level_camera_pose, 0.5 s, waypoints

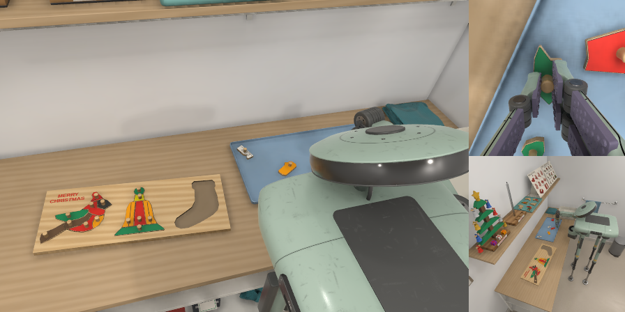R 462 938 859, 0 100 0, -69 0 72, 11. Base. Camera 976, 4 72 70, 100 -6 0
R615734465500600500431500572011 B500500500

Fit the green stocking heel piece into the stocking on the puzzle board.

R606726462500600500429500570007
